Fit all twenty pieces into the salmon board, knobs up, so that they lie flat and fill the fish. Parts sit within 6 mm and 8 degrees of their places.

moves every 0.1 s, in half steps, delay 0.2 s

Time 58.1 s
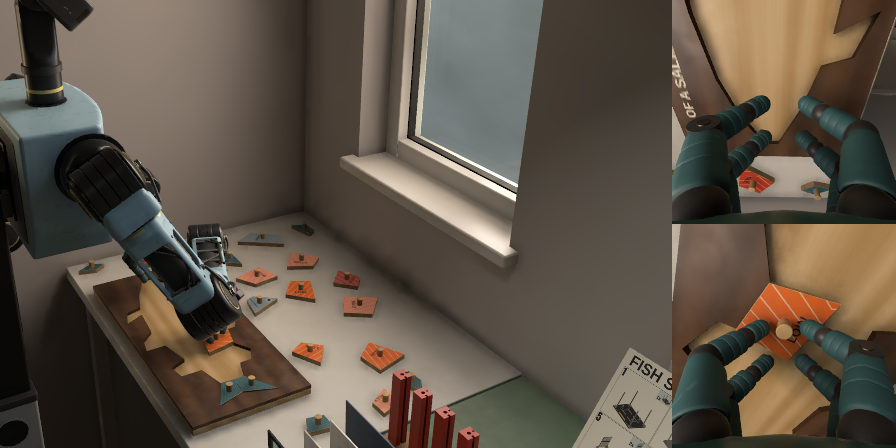C526 R441751624500600500450500414025t519480631i519522631m481519631r481481631e454689548 L401740666500600500416500445023t519520631i519480631m481480631r481519631e334696631

R534468504500516500500
R560486509500530500500
R586494515500542500500
R612498519500554500500
R630498520500562500500
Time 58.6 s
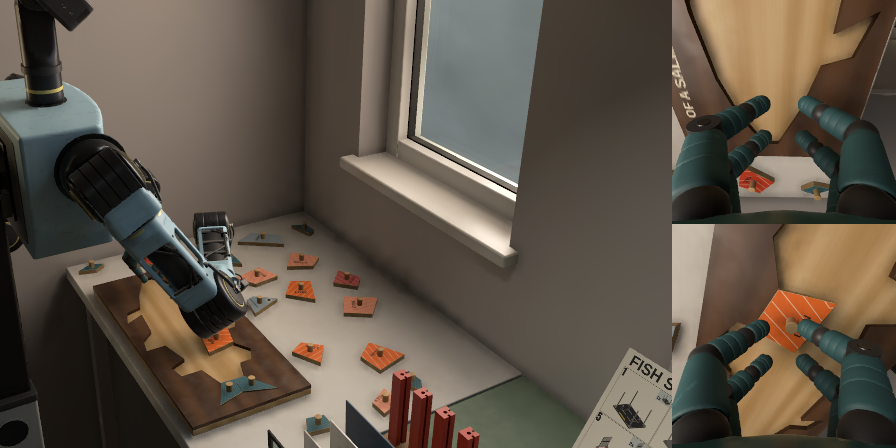C526 R448744625500600500441500419023t519480631i519520631m481519631r481481631e456687549 L401740666500600500416500445023t519520631i519480631m481480631r481519631e334696631

R642498520502566498500
R646498520502568498500
R640498518502566498500
R628498516500562498500
R608496513500552498500
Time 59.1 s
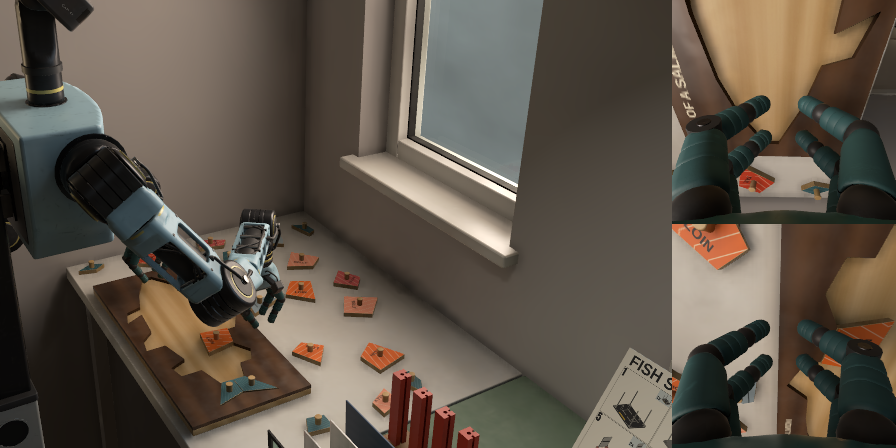C526 R474744629500600500413500450023t519480631i519520631m481519631r481481631e460683555 L401740666500600500416500445023t519520631i519480631m481480631r481519631e334696631

R586496511500542498500
R562496507502530498500
R540498504502520498500
R522498502
hold
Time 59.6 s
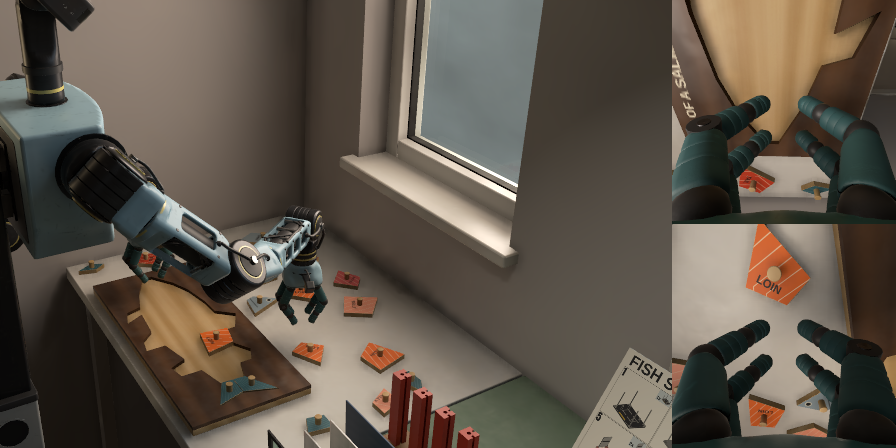C526 R493744632499600500402499480023t519480631i519520631m481519631r481481631e463678563 L401740666500600500416500445023t519520631i519480631m481480631r481519631e334696631

R504498498500502498500
R500500498
hold
hold
hold
B506502500
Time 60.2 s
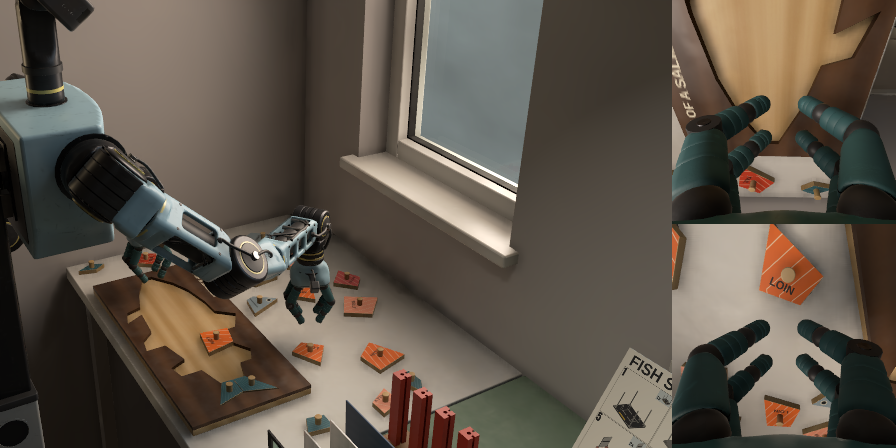C526 R495744632500600500401500483023t519480631i519520631m481519631r481481631e463678563 L401740666500600500416500445023t519520631i519480631m481480631r481519631e334696631

B517506500
B530511500
B540516500
B548519500
B553520500
